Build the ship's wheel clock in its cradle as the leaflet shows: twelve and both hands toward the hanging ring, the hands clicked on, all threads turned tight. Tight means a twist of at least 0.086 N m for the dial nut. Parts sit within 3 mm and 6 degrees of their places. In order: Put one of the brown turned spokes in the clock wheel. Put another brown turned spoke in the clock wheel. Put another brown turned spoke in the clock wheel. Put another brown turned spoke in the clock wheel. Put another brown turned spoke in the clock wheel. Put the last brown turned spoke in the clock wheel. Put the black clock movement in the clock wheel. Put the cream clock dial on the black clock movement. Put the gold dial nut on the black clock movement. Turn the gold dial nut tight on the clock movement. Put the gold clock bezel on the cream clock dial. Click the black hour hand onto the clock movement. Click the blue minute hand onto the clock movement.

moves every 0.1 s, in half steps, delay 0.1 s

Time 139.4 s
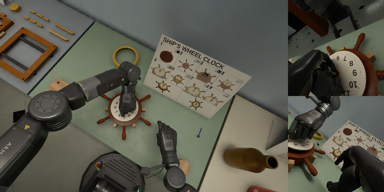C571 R530673266490587548502452587030t514516625i515577625m506543574r490540566l478539559e581616164 L489682294501600500540500592007t518469606i518438608m506456567r491460559l479460554e446608269

L497498497501612502500
L497498497502612500500m500500497r499499498l500499498
L496498499502612500500
L494498499502612500500
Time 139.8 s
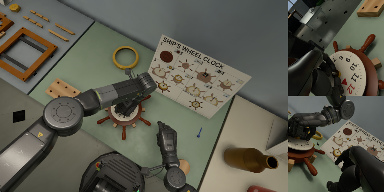C571 R530673266490587548502451587030t514516625i515577625m506543574r490540566l478539559e581616164 L489682293500600500594500534007t518469606i518438608m506456564r490459557l479459552e451605268

L496498499502612500500i502508496m500499499r500499499l500499499
L496498501502612500500
L496498501500612500500
L496498499500610500500i501508496r500498499
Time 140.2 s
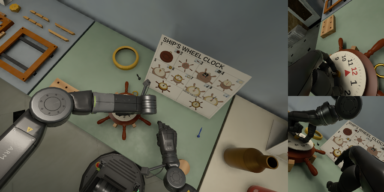C571 R530673266490587548502451587030t514516625i515577625m506543574r490540566l478539559e581616164 L488682293500600500589500454007t518469606i518438608m506455563r490458556l478458551e444598273

L496498499500612500500
L496498499500604500500t500496498i501506497r500499500e455454522
L497498497500564500500t500499499i501502499r500501500
L499498498t500501500i501500500
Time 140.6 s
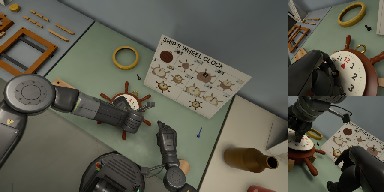C571 R530673266490587548502452587030t514516625i515577625m506543574r490540566l478539559e581616164 L488682294500600500548500412007t518469606i518438608m506455563r490457556l478458551e435590278

Lt500502500i500499500r500501500
L500498498500496500500t500503500i500498500
Lt500503501i500497500
L499498498500488500500t499504500i499495499m500500502r500501502l500501501
